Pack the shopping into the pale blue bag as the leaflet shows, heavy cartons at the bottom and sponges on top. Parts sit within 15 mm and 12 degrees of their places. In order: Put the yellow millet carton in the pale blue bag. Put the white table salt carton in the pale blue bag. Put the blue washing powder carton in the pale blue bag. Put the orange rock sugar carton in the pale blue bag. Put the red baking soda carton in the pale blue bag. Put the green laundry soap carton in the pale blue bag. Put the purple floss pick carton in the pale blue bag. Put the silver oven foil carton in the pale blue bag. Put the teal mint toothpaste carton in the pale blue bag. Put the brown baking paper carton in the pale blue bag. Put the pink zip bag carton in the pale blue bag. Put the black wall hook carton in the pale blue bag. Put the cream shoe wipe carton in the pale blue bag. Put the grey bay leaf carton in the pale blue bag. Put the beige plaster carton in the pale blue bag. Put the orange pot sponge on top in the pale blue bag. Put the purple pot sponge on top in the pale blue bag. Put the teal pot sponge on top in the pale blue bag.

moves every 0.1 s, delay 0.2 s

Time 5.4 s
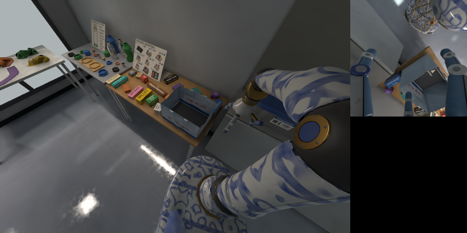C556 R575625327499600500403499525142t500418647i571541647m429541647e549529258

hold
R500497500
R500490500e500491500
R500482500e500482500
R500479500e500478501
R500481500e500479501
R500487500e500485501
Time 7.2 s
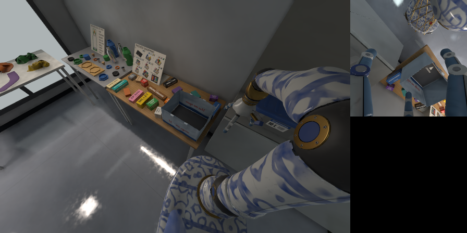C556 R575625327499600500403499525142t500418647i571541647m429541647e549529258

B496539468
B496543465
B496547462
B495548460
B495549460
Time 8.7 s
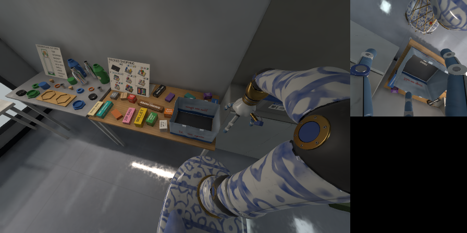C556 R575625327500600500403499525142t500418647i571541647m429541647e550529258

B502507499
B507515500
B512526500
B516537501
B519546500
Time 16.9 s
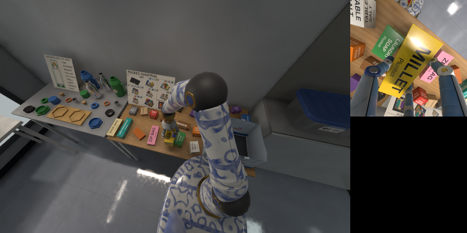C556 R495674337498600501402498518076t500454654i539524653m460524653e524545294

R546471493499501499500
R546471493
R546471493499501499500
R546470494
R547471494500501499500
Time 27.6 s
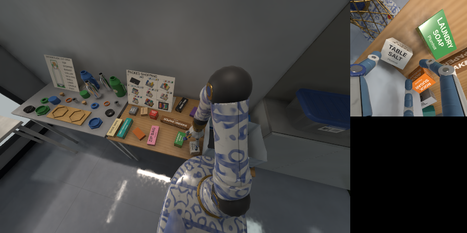C556 R533685329500600500491500600076t500426646i527515647m473516647e532547299

Rt500493499
Rt500493498
Rt500493498
R501500500t500494498
R502503500501500500500t500495498
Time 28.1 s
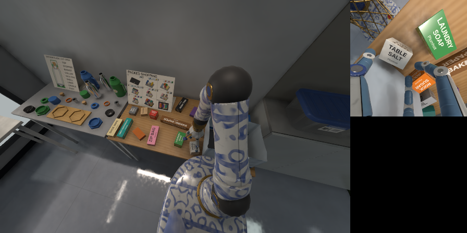C556 R533685329500600500491500600072t500415645i520512647m480512647e532547299

R502506500502501500500t500495498
R502510500t500495497
R501514500t500495498
R501522500t500495497
R500526500
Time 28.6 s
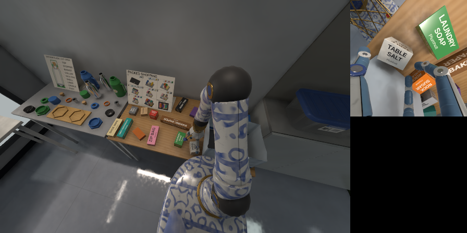C556 R534689329500600502492498600078t500406641i520512647m480512647e533549303

R500519498t500499499
R500509496t500499500
hold
R500501499
Rt500502501
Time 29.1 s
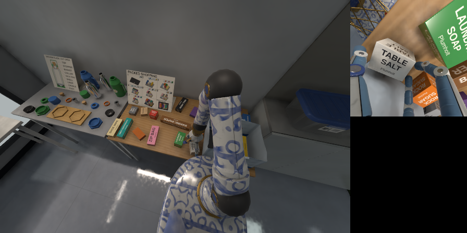C556 R534698328500600502492498600081t500402639i520512647m480512647e534556310

hold
Rt500505503i495497501m505497501
Rt500509505
Rt500520510i494496500m506496500
Rt500520509i492495498m508495498
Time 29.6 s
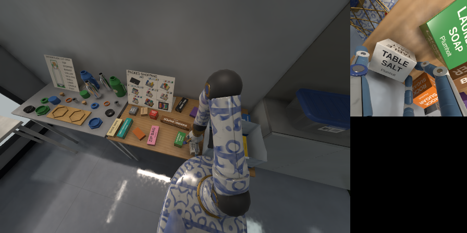C556 R534698328500600502492498600073t500407642i517510648m482510647e534556310

Rt500521508i491495497m508495497
R500500500t500522507i491493496m508494497
Rt500522507i493493496
Rt500523506m506492497
Rt500523506i495492497
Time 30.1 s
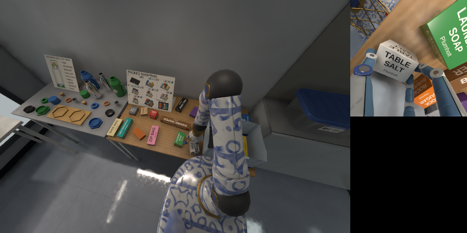C556 R534698328500600502492498600063t500419648i513512648m486512648e534555310

Rt500523506i495491497m505491497
Rt500521506i495489497
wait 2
R500494501
R500485501
R500471500
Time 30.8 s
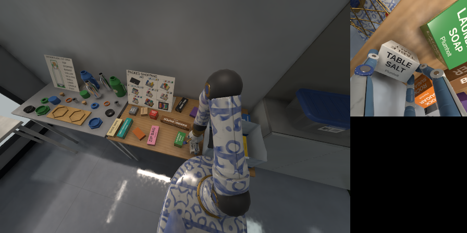C556 R534697328500600502492498600063t500422649i514515649m486515649e534555308

R501458500
R500449500
R500446500
R500445500
R501444500
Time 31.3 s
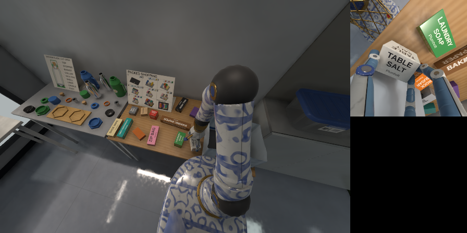C556 R534678328500600503492497600063t500423650i514515649m486515649e533540289

R503446501
R506450502499501499500
R514461502499503499500
R524473503499505500500
R537484504499507500500
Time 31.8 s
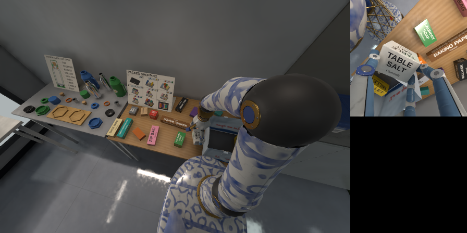C556 R537649328500600502493498600063t500423650i514515649m486515649e540531267

R548493504499509499500
R553499502499510499500
R553504499499510499500
R552513497499510499500
R549522496499509498500
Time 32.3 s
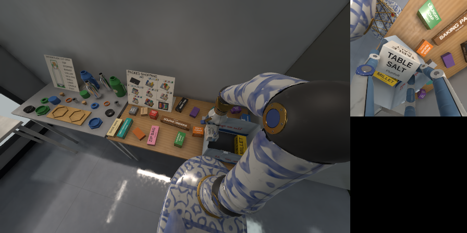C556 R558645330500600501508499600063t500423650i514515649m486515649e545531268

R545528495499509498500
R540532493500508499500
R529537494500505499500
R517539496500503499500e509518536
R507535498e507517530
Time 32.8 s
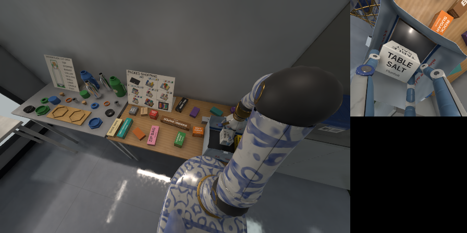C556 R583661327501600500524499597063t500423650i514515649m486515649e550537285

R502528499e508514522
R500519499e507510513
R499511500
R499505500
R500502500
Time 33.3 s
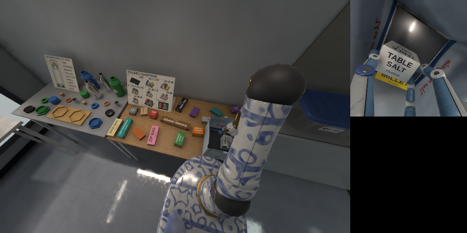C556 R585675327502600500525499597063t500423650i514515649m486515649e553543296

hold
hold
hold
R500505496501500501500
R500511493502499502500
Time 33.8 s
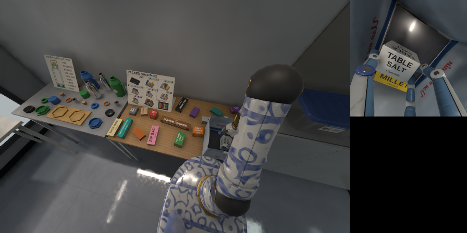C556 R585676327502600501525499597063t500423650i514515649m486515649e554544296

R500518495
R500523498
R499526500
R500524500
R500519500
